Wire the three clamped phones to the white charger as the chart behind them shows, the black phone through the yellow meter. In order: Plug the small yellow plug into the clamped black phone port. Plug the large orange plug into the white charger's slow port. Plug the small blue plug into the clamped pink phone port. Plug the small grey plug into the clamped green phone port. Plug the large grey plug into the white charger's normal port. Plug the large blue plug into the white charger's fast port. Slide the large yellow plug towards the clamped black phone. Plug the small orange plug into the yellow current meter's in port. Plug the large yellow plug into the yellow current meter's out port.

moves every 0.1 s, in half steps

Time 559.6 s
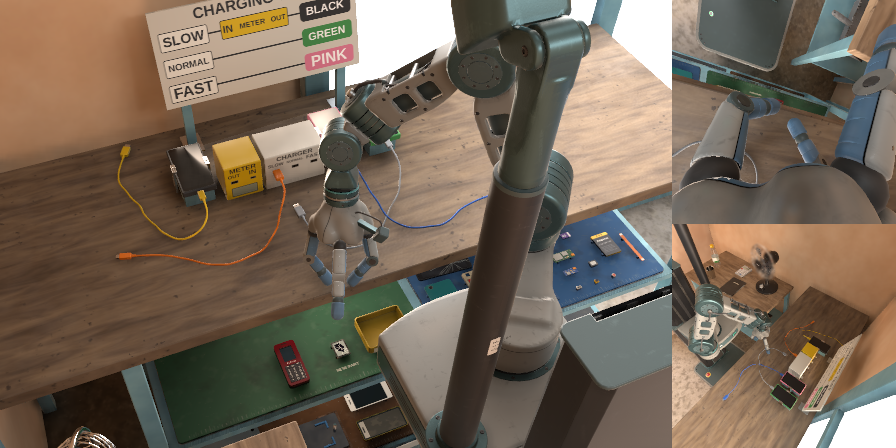C548 R504775468500596473400501505022t500480657i624500638m500520657r374500636e554662476

R503500469
R505500457
R506498455
R506498455r501500501
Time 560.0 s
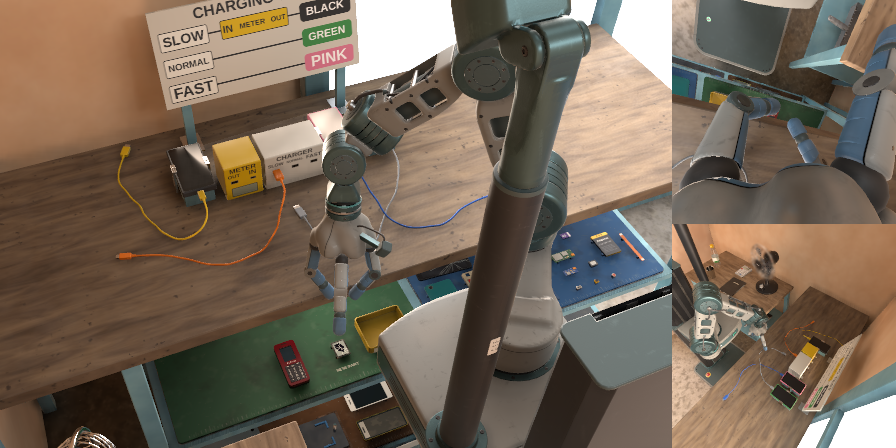C548 R505775459500596473400501505022t500480657i624500638m500520657r375500637e554661473

R504500455r501500501
R503500454
R505496457
R502484473
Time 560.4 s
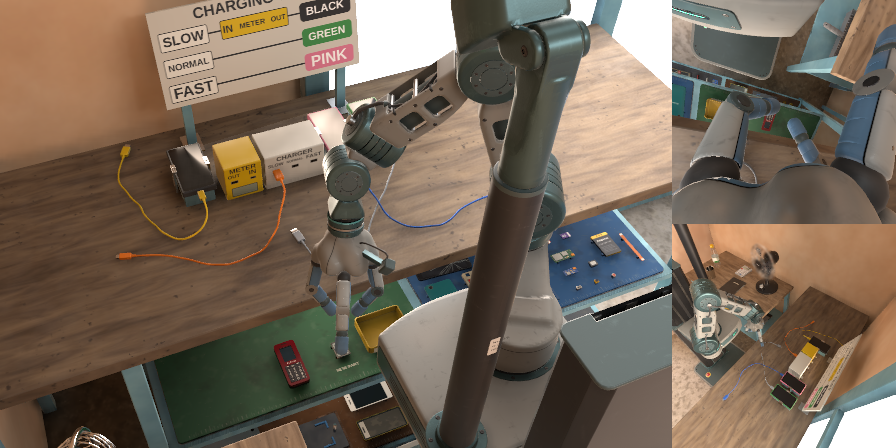C548 R506775450500596473400501505022t500480657i624500638m500520657r375500637e555660470

R497468493r501500501
R494460507
R494460513
R497474510
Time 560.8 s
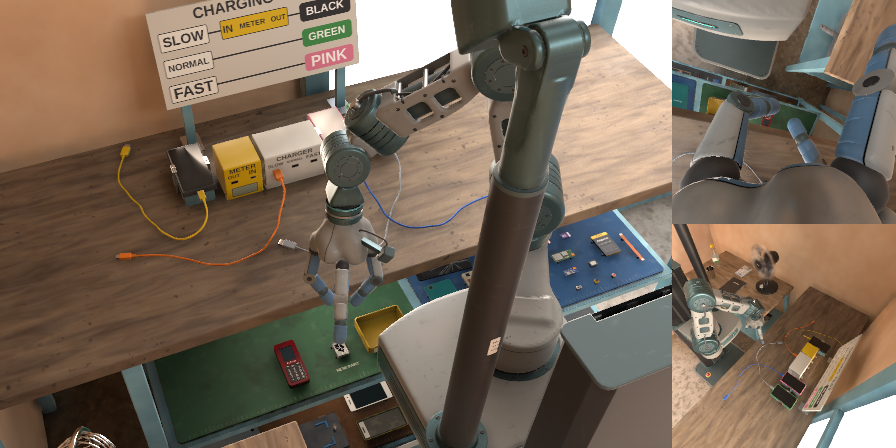C548 R505767451499596473400500505022t500480657i624500638m500520657r376500638e559658470

hold
hold
hold
hold
R494498513509488505500t500498500m500502500
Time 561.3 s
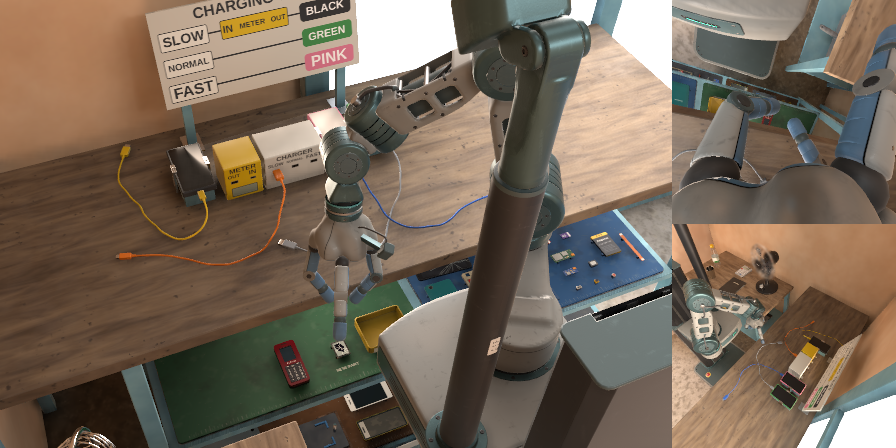C548 R505766451500596473400501505022t500480657i624500638m500520657r376500638e560658470

R490496530519476510500
R484492547531462513500
R481492561539452517500
R478490569542444520500
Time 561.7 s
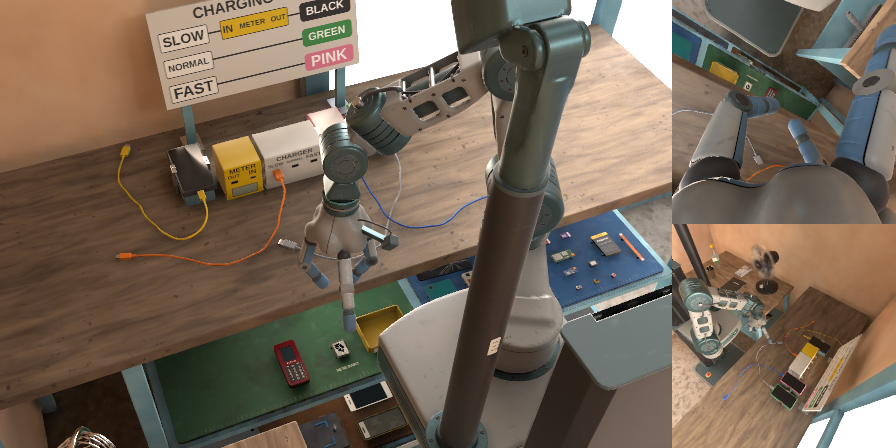C548 R501765461495599490402493479025t500478657i624500638m500522657r376500638e563657469

R478490575542440518500
R473488584532434511500
R472488591520430501500
R469488594504430490500
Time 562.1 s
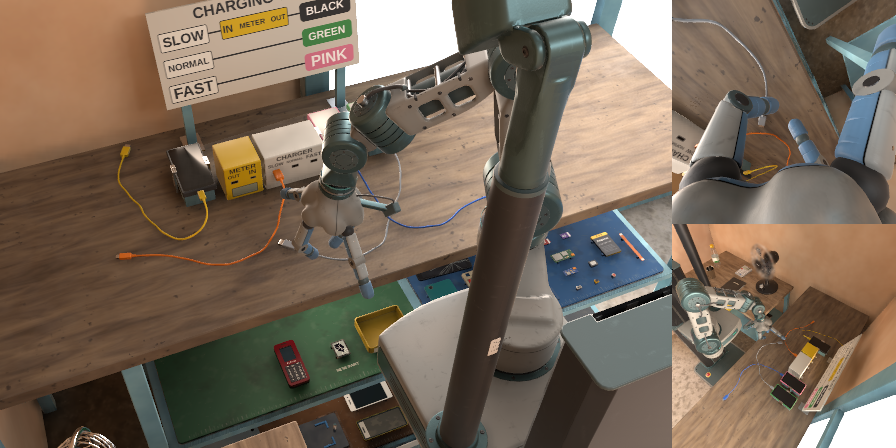C548 R496763478487599507424494436026t500478657i624500638m500522657r376500638e564657469

R470490592496432480500
R471498578494440481500
R472506559496452484500
R475518529498474490500
